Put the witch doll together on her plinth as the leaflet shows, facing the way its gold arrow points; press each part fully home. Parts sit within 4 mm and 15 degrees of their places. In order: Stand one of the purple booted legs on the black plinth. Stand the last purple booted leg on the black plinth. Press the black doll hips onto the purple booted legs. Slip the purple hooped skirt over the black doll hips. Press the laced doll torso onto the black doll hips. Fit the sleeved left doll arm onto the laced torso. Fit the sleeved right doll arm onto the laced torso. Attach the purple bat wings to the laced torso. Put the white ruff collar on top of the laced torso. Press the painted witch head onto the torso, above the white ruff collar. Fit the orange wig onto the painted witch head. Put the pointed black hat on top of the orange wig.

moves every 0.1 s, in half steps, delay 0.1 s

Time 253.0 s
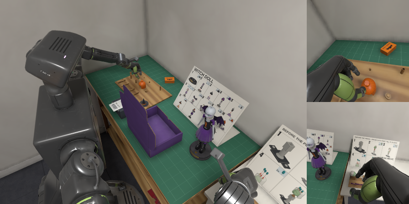C542 R552652327484588545594500533017t515524624i516569626m506543575r490540566l479539560e479633251 L468709552533594490472500404019t515477624i515430626m506457574r490460566l479461559e384631501

L510536494500492500500e532500507
L511532496e532502507
L509528495500498500500e525504504
L503512498
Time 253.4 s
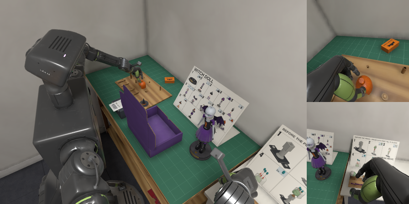C542 R552652327484588545594500533017t515524624i516569626m506543575r490540566l479539560e479632251 L471717551534594492477499403019t515477624i515430626m506457574r490460566l479461559e391631502

L498502497
hold
Lt500495500i500505500
hold
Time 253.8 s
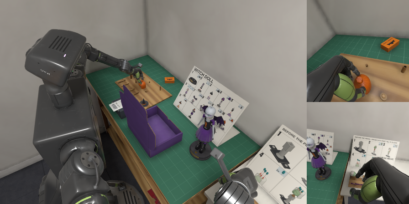C542 R552652327484588545594500533017t515524624i516569626m506543575r490540566l479539560e479632251 L471719551534594492478500402019t515477624i515430626m506457574r490460566l479461559e392632502

Li500506500
Lt500496500i500506500
Li500506500
Lt500497500i500506500
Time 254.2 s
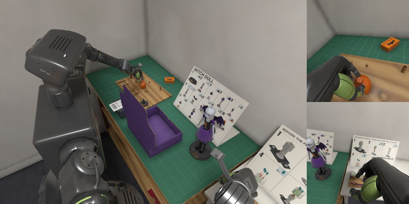C542 R552652327484588545594500533017t515524624i516569626m506543575r490540566l479539560e479632251 L471719551534594492478500402010t515472624i515436626m506457574r490460566l479461559e392632502

Lt500499500i500503499
Lt500496499i501506498r500500499
Lt501490497i502511496m500500497r500500497l501499498
Lt501486496i502514495
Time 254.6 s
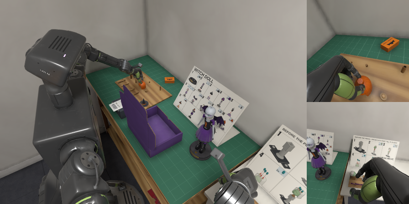C542 R552652327484588545594500533017t515524624i516569626m506543575r490540566l479539560e479632251 L471719551534594492478500402008t515471624i516440625m506457574r490460566l479461559e392632502

Lm500500497r500500497l501500497
Lm500500497r500500497l500500498
L500496500m500500497r500500497l500500498
L498482501m500500497r500500497l500500498
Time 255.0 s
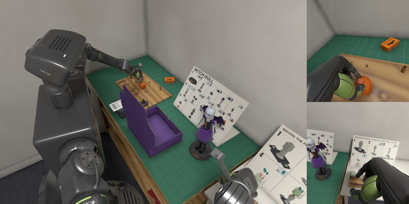C542 R552652327484588545594500533017t515524624i516569626m506543575r490540566l479539560e479632251 L471719551534594492478500402007t515470624i516440625m506456571r490460562l479460556e392632502

L497468499
L499458498t502487496m500500497r500499497l500499498
L499458498
L497474499m500500497r500499498l500499498
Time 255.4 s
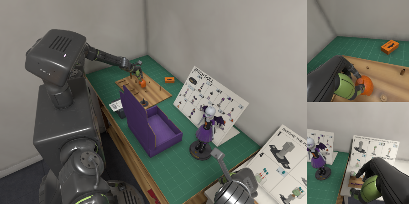C542 R552652327484588545594500533017t515524624i516569626m506543575r490540566l479539560e479632251 L471713551534594492478500402006t515470624i516442625m506456567r490460559l479460554e389631502

hold
Lm500499497r500499499l500499498
hold
L499498498
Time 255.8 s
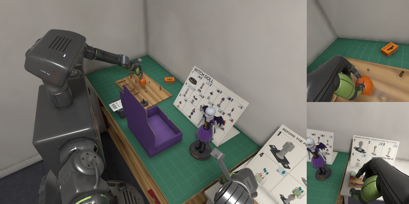C542 R552652327484588545594500533017t515524624i516569626m506543575r490540566l479539560e479632251 L471710551534594492478500402006t515470624i516442625m506456564r490459557l478459552e388630502

Lr499499499
L506490485
L521476463
L534462442
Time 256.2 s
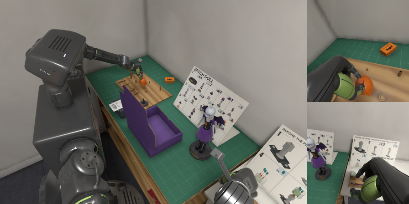C542 R552652327484588545594500533017t515524624i516569626m506543575r490540566l479539560e479632251 L472709549534594492478500402006t515470624i516442625m506455563r490458556l478458551e388630502

L542454424501498502500
L547450416
L551448414
L549450415500500500500
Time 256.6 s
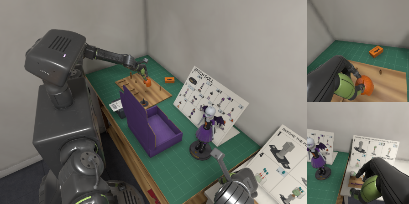C542 R552652327484588545594500533017t515524624i516569626m506543575r490540566l479539560e479632251 L482699533533594493479500402006t515470624i516442625m506455563r490458556l478458551e388630502

L549450415501498502500
Re502500499 L549450415e551484508
L548450414e560482505
L548450414500500500500e565480502
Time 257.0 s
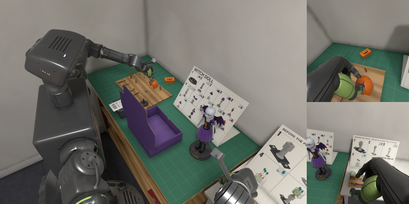C542 R552652327484588545594500533017t515524624i516569626m506543575r490540566l479539560e479632251 L493688514533594494480501402006t515470624i516442625m506455563r490458556l478458551e397628503

L548452414
L549450415501498502500
L549450415
L549450415
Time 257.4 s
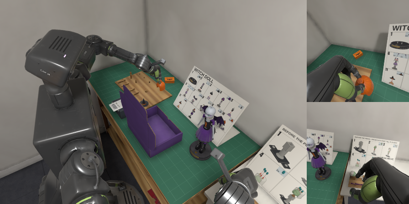C542 R552652327484588545594500533017t515524624i516569626m506543575r490540566l479539560e479632251 L505678495532595495481501402006t515470624i516442625m506455563r490458556l478458551e412623503

L547450416500500500500e586466477
L547450416
L547448416500498500500
L547450416501498502500
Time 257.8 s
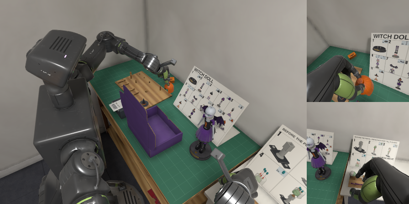C542 R552652327484588545594500533017t515524624i516569626m506543575r490540566l479539560e479632251 L516667477532595496482502402006t515470624i516442625m506455563r490458556l478458551e431617499

L547450416e583466451
L548450418e577464445
L548450418500498500500e577468436
L547452416e572472432
